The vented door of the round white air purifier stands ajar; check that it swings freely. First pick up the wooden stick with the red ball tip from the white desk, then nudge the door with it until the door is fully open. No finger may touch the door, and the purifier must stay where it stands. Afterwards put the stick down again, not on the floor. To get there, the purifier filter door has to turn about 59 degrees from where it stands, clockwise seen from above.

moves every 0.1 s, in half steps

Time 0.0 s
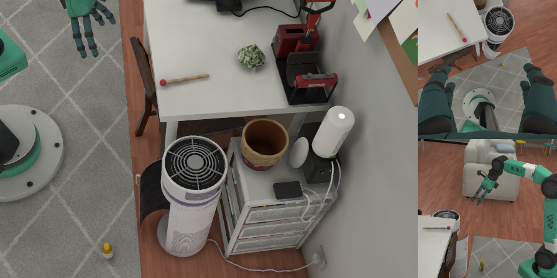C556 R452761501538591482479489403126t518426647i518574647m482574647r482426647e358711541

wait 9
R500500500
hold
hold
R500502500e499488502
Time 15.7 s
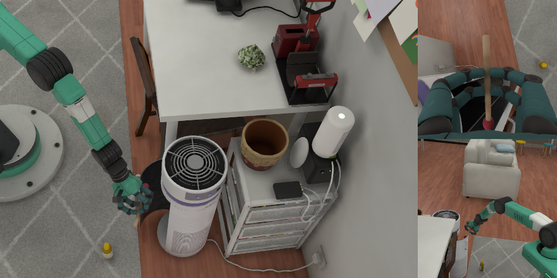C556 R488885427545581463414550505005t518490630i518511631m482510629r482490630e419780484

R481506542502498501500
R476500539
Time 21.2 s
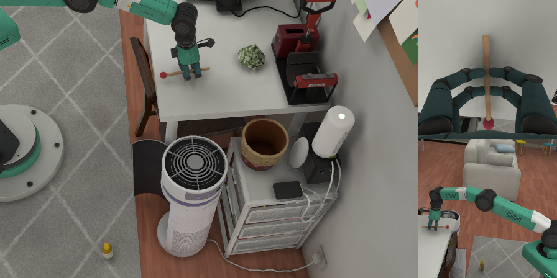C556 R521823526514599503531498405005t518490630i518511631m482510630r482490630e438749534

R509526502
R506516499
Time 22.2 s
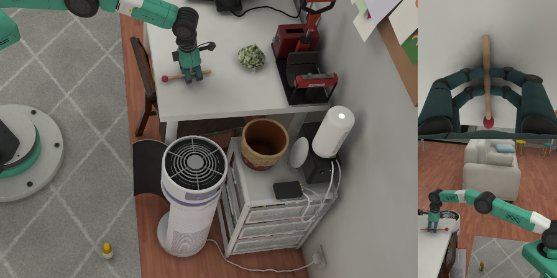C556 R522826526515599503531498405005t518489631i518510631m482511631r482489631e439754534

R500496500t500496500i500504500m500503500r500497500
R500496500t500489500i500511500m500509499r500491499
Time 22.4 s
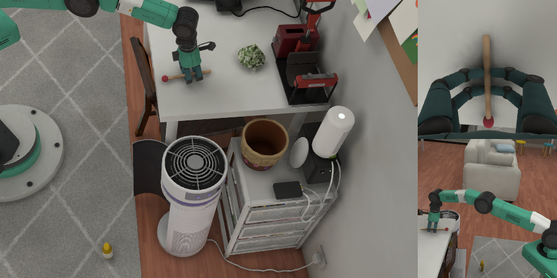C556 R522825525515599503531498405010t518487630i518513631m482513631r482487631e439754534

R500494500t500480501i500522501m500523500r500476500
R500490500t500479507i500524508m500526508r500474508
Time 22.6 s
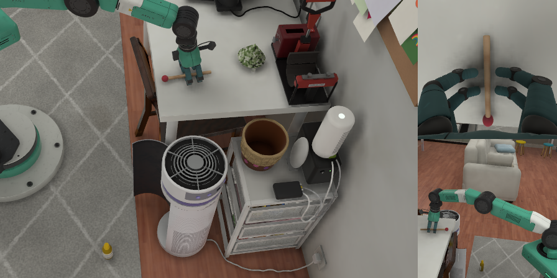C556 R522825525515599503531498405035t518474631i518525632m482525631r482474631e439753534

R500482500t500484508m500518508r500482508
R496470502499500492500
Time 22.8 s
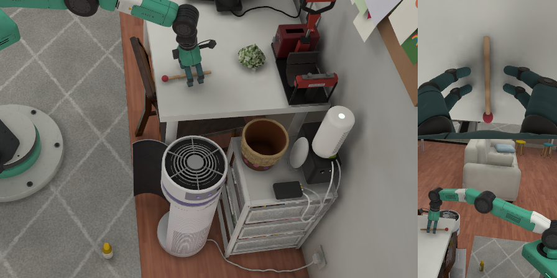C556 R523823525515599503531498405057t518464638i518537638m482538638r482462638e439753534

R493460502497502482500t500497502
R482452503496502476500
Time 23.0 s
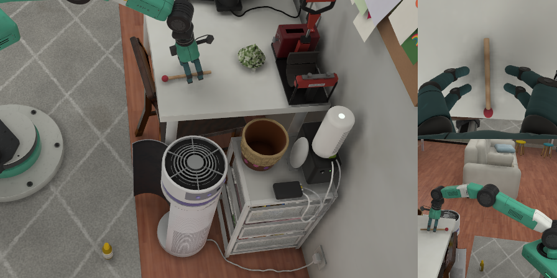C556 R522818526523597501530494405060t518462639i518538639m482538638r482461638e436742534

R477454502495502475500
R472452503494502472500
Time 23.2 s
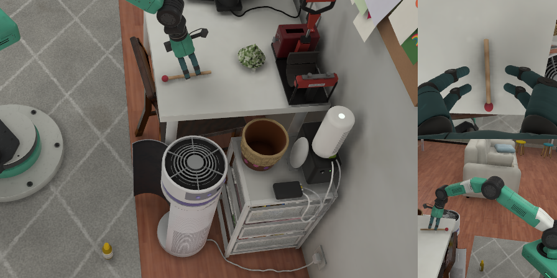C556 R520813526532595499529489405060t518462639i518538639m482538638r482462638e431729535

R465448505495502468500
R461450507495500468500
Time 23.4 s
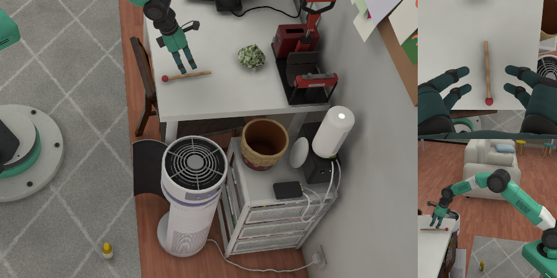C556 R516807526543590497526484405060t518462639i518538639m482538638r482462638e424718536

R465458505494500472500
R475472503496502479500
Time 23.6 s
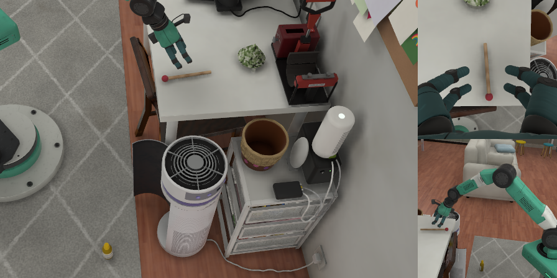C556 R513803527552585495525480405060t518462639i518538639m482538638r482462638e418710537

R483482502499502486500
R490490500
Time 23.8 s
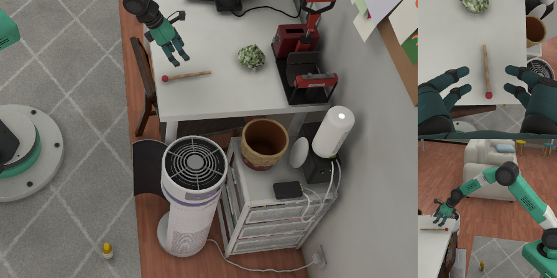C556 R512801527555583495523479405060t518462639i518538639m482538638r482462638e415707538

R497496500500500497500
hold
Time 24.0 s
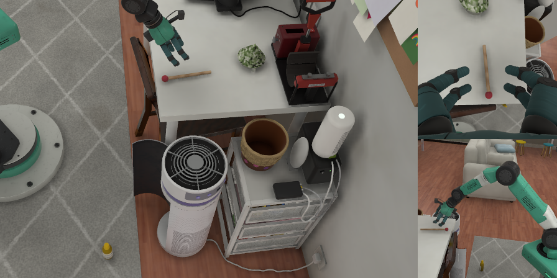C556 R511801527556583495523478405060t518462639i518538639m482538638r482462638e414706538

hold
hold
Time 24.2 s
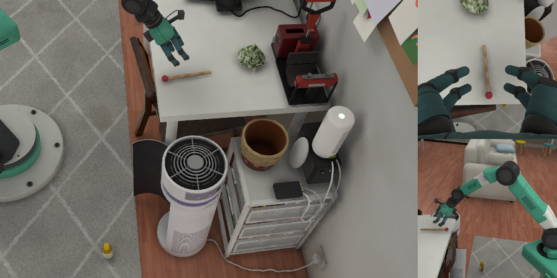C556 R511801527556583495523478405060t518462639i518538639m482538638r482462638e414706538

hold
hold
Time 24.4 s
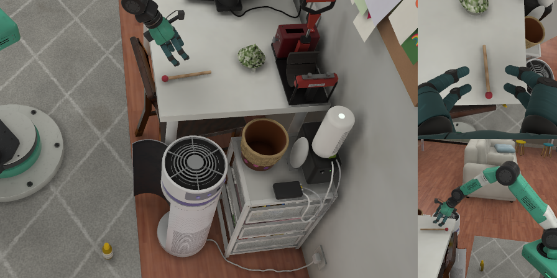C556 R511801527556583495523478405060t518462639i518538639m482538638r482462638e414706538

hold
hold
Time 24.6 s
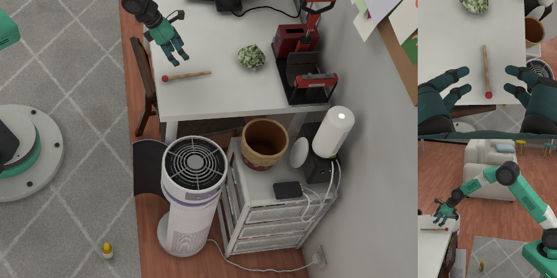C556 R511801527556583495523478405060t518462639i518538639m482538638r482462638e414706538

hold
hold
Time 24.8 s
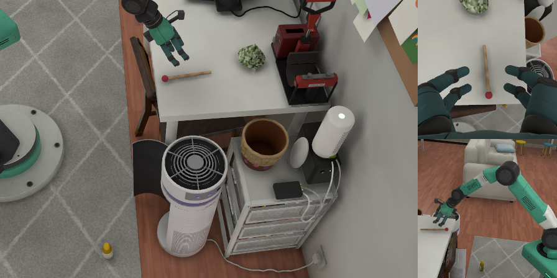C556 R511801527556583495523478405060t518462639i518538639m482538638r482462638e414706538

done
